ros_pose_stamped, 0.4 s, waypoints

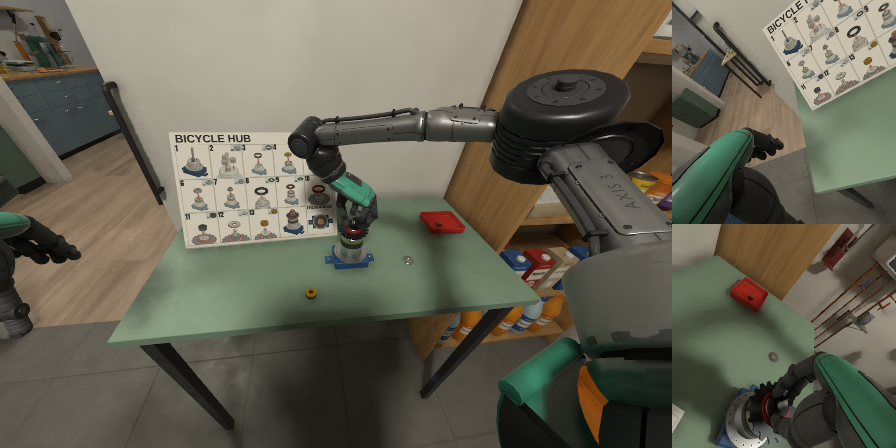R 512 -269 129, 0 0 -100, -42 -91 0, 16, tips 13 31 124, 24 62 125, 5 63 125, -10 43 55, -22 42 51. L 452 213 194, 0 0 -100, -100 0 0, 96, tips 15 12 123, 21 -106 124, 4 -106 125, -13 -107 122, -28 -104 102. Base. Camera 144 -37 449, 71 -36 -61, -41 -91 6
right_pose: {position: {x: 0.5121, y: -0.2689, z: 0.1293}, orientation: {x: 0.976, y: -0.216, z: 0.000, w: 0.000}}
right_gripper: {position: 0.0160}
right_thumb: {thumb_x: 0.0129, thumb_y: 0.0314, thumb_z: 0.1239}
right_index: {index_x: 0.0242, index_y: 0.0618, index_z: 0.1249}
right_middle: {middle_x: 0.0052, middle_y: 0.0631, middle_z: 0.1250}
right_ring: {ring_x: -0.0100, ring_y: 0.0433, ring_z: 0.0555}
right_little: {little_x: -0.0221, little_y: 0.0417, little_z: 0.0506}
left_pose: {position: {x: 0.4520, y: 0.2129, z: 0.1941}, orientation: {x: -0.707, y: 0.707, z: 0.002, w: 0.001}}
left_gripper: {position: 0.0960}
left_thumb: {thumb_x: 0.0151, thumb_y: 0.0120, thumb_z: 0.1231}
left_index: {index_x: 0.0211, index_y: -0.1057, index_z: 0.1242}
left_middle: {middle_x: 0.0040, middle_y: -0.1062, middle_z: 0.1253}
left_ring: {ring_x: -0.0125, ring_y: -0.1069, ring_z: 0.1215}
left_little: {little_x: -0.0281, little_y: -0.1044, little_z: 0.1022}
base: {forward: 0.0000, left: 0.0000, turn_left: 0.000}

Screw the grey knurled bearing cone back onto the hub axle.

right_pose: {position: {x: 0.5103, y: -0.2693, z: 0.1305}, orientation: {x: 0.972, y: -0.233, z: -0.003, w: 0.001}}
right_gripper: {position: 0.0030}
right_thumb: {thumb_x: 0.0124, thumb_y: 0.0338, thumb_z: 0.1234}
right_index: {index_x: 0.0239, index_y: 0.0605, index_z: 0.1244}
right_middle: {middle_x: 0.0052, middle_y: 0.0622, middle_z: 0.1246}
right_ring: {ring_x: -0.0102, ring_y: 0.0436, ring_z: 0.0554}
right_little: {little_x: -0.0216, little_y: 0.0417, little_z: 0.0509}
left_pose: {position: {x: 0.4508, y: 0.2126, z: 0.1945}, orientation: {x: -0.707, y: 0.707, z: 0.002, w: 0.001}}
base: {forward: 0.0000, left: -0.0001, turn_left: 0.000}
